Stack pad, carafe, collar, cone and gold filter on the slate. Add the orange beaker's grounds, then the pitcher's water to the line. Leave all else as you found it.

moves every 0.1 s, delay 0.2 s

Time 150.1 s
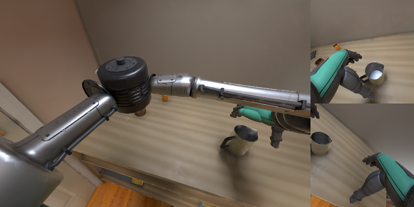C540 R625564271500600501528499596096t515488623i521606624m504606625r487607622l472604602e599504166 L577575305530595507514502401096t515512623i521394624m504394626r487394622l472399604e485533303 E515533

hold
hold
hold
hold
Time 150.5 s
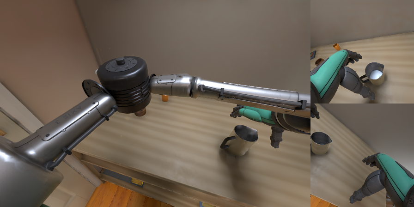C540 R625564271500600501528499596096t515488623i521606624m504606625r487607622l472604602e599504166 L577575305530595507514502401096t515512623i521394624m504394626r487394622l472399604e485533303 E515533

hold
hold
hold
hold
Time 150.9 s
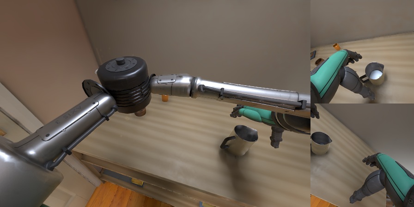C540 R625564271500600501528499596096t515488623i521606624m504606625r487607622l472604602e599504166 L577575305530595507514502401096t515512623i521394624m504394626r487394622l472399604e485533303 E515533

hold
hold
hold
hold
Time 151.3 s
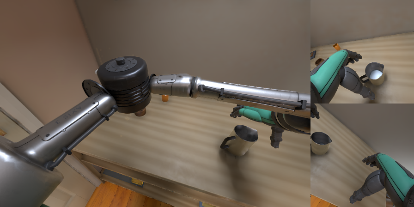C540 R625564271500600501528499596096t515488623i521606624m504606625r487607622l472604602e599504166 L577575305530595507514502401096t515512623i521394624m504394626r487394622l472399604e485533303 E515533

hold
hold
hold
hold
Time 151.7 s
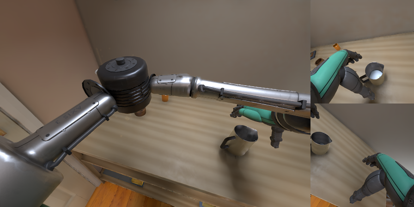C540 R625564271500600501528499596096t515488623i521606624m504606625r487607622l472604602e599504166 L577575305530595507514502401096t515512623i521394624m504394626r487394622l472399604e485533303 E515533

hold
hold
hold
hold
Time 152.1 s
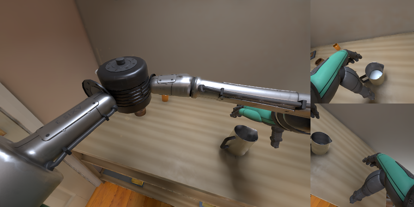C540 R625564271500600501528499596096t515488623i521606624m504606625r487607622l472604602e599504166 L577575305530595507514502401096t515512623i521394624m504394626r487394622l472399604e485533303 E515533

hold
hold
hold
hold
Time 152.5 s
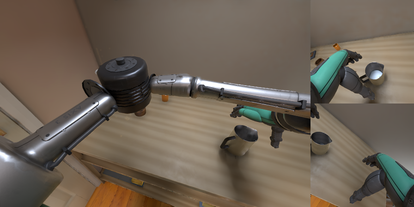C540 R625564271500600501528499596096t515488623i521606624m504606625r487607622l472604602e599504166 L577575305530595507514502401096t515512623i521394624m504394626r487394622l472399604e485533303 E515533

hold
hold
hold
hold
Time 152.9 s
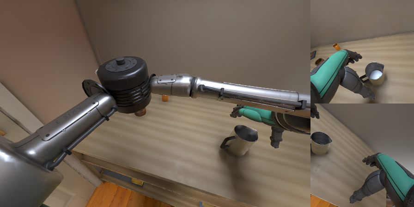C540 R625564271500600501528499596096t515488623i521606624m504606625r487607622l472604602e599504166 L577575305530595507514502401096t515512623i521394624m504394626r487394622l472399604e485533303 E515533

hold
hold
hold
hold
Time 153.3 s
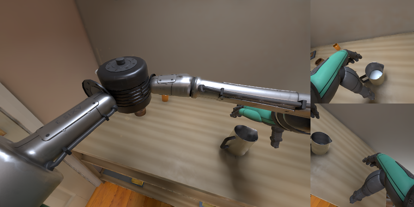C540 R625564271500600501528499596096t515488623i521606624m504606625r487607622l472604602e599504166 L577575305530595507514502401096t515512623i521394624m504394626r487394622l472399604e485533303 E515533

hold
hold
hold
hold
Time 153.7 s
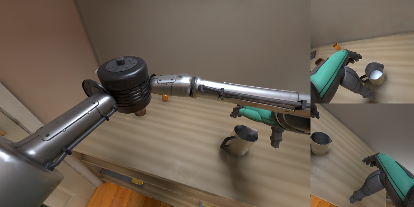C540 R625564271500600501528499596096t515488623i521606624m504606625r487607622l472604602e599504166 L577575305530595507514502401096t515512623i521394624m504394626r487394622l472399604e485533303 E515533

hold
hold
hold
hold
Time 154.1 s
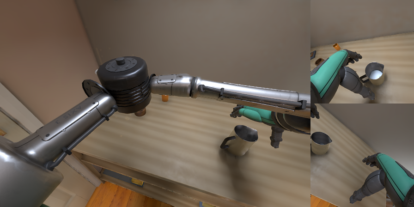C540 R625564271500600501528499596096t515488623i521606624m504606625r487607622l472604602e599504166 L577575305530595507514502401096t515512623i521394624m504394626r487394622l472399604e485533303 E515533

hold
hold
hold
hold
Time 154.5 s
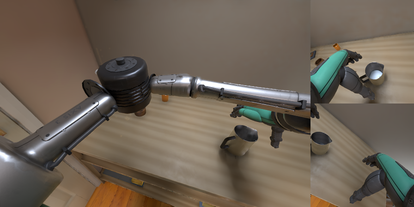C540 R625564271500600501528499596096t515488623i521606624m504606625r487607622l472604602e599504166 L577575305530595507514502401096t515512623i521394624m504394626r487394622l472399604e485533303 E515533

hold
hold
hold
hold
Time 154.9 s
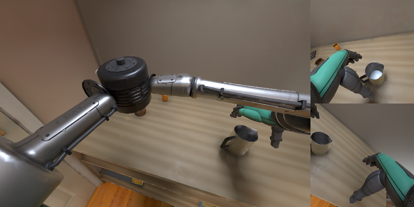C540 R625564271500600501528499596096t515488623i521606624m504606625r487607622l472604602e599504166 L577575305530595507514502401096t515512623i521394624m504394626r487394622l472399604e485533303 E515533

hold
hold
hold
hold
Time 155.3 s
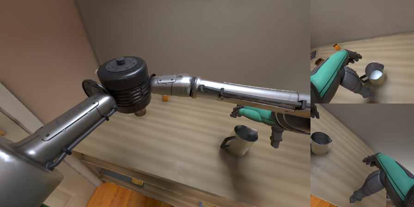C540 R625564271500600501528499596096t515488623i521606624m504606625r487607622l472604602e599504166 L577575305530595507514502401096t515512623i521394624m504394626r487394622l472399604e485533303 E515533

hold
hold
hold
hold
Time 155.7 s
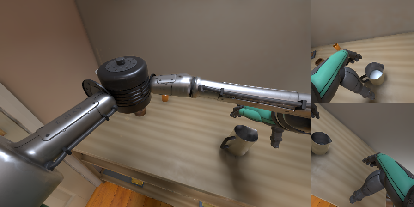C540 R625564271500600501528499596096t515488623i521606624m504606625r487607622l472604602e599504166 L577575305530595507514502401096t515512623i521394624m504394626r487394622l472399604e485533303 E515533

hold
hold
hold
hold
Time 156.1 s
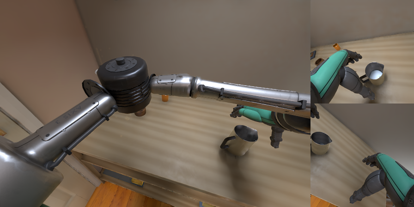C540 R625564271500600501528499596096t515488623i521606624m504606625r487607622l472604602e599504166 L577575305530595507514502401096t515512623i521394624m504394626r487394622l472399604e485533303 E515533

hold
hold
hold
hold
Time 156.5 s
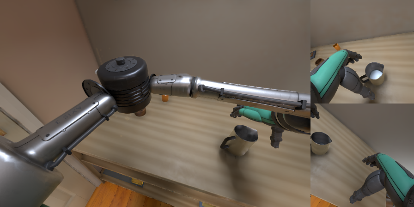C540 R625564271500600501528499596096t515488623i521606624m504606625r487607622l472604602e599504166 L577575305530595507514502401096t515512623i521394624m504394626r487394622l472399604e485533303 E515533

hold
hold
hold
hold
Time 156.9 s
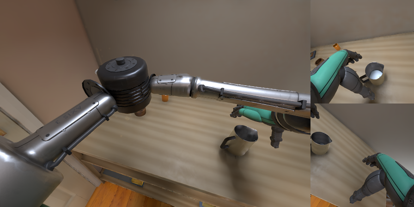C540 R625564271500600501528499596096t515488623i521606624m504606625r487607622l472604602e599504166 L577575305530595507514502401096t515512623i521394624m504394626r487394622l472399604e485533303 E515533

hold
hold
hold
hold
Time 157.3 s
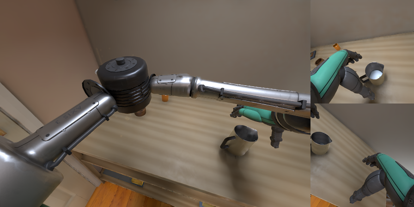C540 R625564271500600501528499596096t515488623i521606624m504606625r487607622l472604602e599504166 L577575305530595507514502401096t515512623i521394624m504394626r487394622l472399604e485533303 E515533

hold
hold
hold
hold
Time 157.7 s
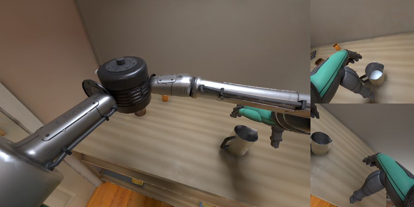C540 R625564271500600501528499596096t515488623i521606624m504606625r487607622l472604602e599504166 L577575305530595507514502401096t515512623i521394624m504394626r487394622l472399604e485533303 E515533

hold
hold
hold
hold
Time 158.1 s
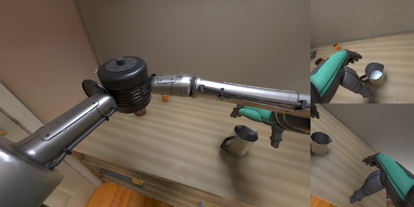C540 R625564271500600501528499596096t515488623i521606624m504606625r487607622l472604602e599504166 L577575305530595507514502401096t515512623i521394624m504394626r487394622l472399604e485533303 E515533

hold
hold
hold
hold
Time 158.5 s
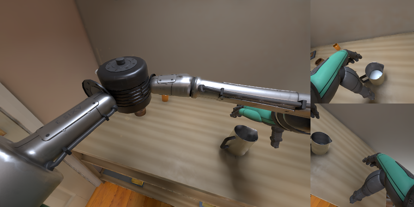C540 R625564271500600501528499596096t515488623i521606624m504606625r487607622l472604602e599504166 L577575305530595507514502401096t515512623i521394624m504394626r487394622l472399604e485533303 E515533

hold
hold
hold
hold
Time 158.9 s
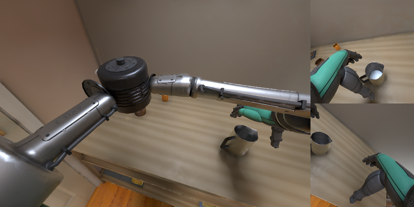C540 R625564271500600501528499596096t515488623i521606624m504606625r487607622l472604602e599504166 L577575305530595507514502401096t515512623i521394624m504394626r487394622l472399604e485533303 E515533

hold
hold
hold
hold
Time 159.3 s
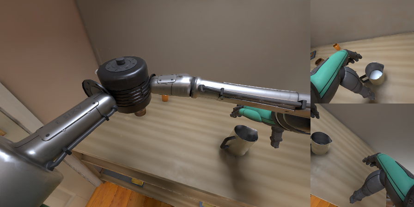C540 R625564271500600501528499596096t515488623i521606624m504606625r487607622l472604602e599504166 L577575305530595507514502401096t515512623i521394624m504394626r487394622l472399604e485533303 E515533

hold
hold
hold
hold
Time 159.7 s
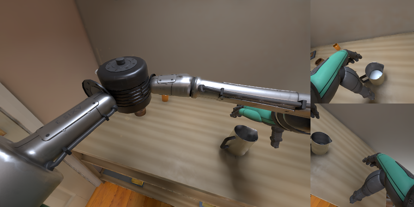C540 R625564271500600501528499596096t515488623i521606624m504606625r487607622l472604602e599504166 L577575305530595507514502401096t515512623i521394624m504394626r487394622l472399604e485533303 E515533

hold
hold
hold
hold
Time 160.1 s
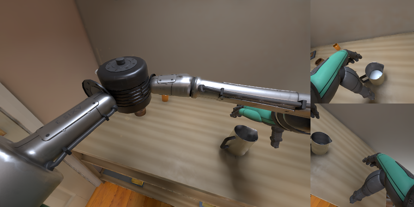C540 R625564271500600501528499596096t515488623i521606624m504606625r487607622l472604602e599504166 L577575305530595507514502401096t515512623i521394624m504394626r487394622l472399604e485533303 E515533

hold
hold
hold
hold
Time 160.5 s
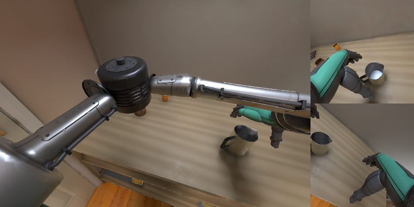C540 R625564271500600501528499596096t515488623i521606624m504606625r487607622l472604602e599504166 L577575305530595507514502401096t515512623i521394624m504394626r487394622l472399604e485533303 E515533

hold
hold
hold
hold
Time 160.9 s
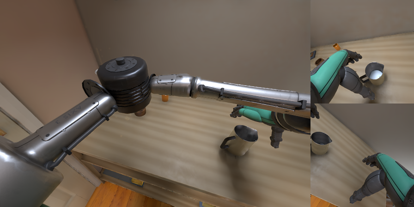C540 R625564271500600501528499596096t515488623i521606624m504606625r487607622l472604602e599504166 L577575305530595507514502401096t515512623i521394624m504394626r487394622l472399604e485533303 E515533

hold
hold
hold
hold
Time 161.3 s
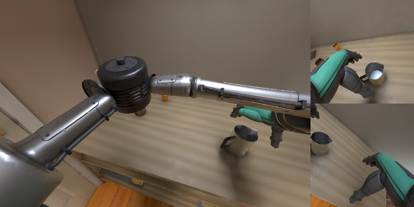C540 R625564271500600501528499596096t515488623i521606624m504606625r487607622l472604602e599504166 L577575305530595507514502401096t515512623i521394624m504394626r487394622l472399604e485533303 E515533

hold
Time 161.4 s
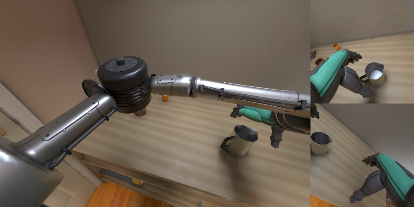C540 R625564271500600501528499596096t515488623i521606624m504606625r487607622l472604602e599504166 L577575305530595507514502401096t515512623i521394624m504394626r487394622l472399604e485533303 E515533

hold
hold
hold
hold
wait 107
done
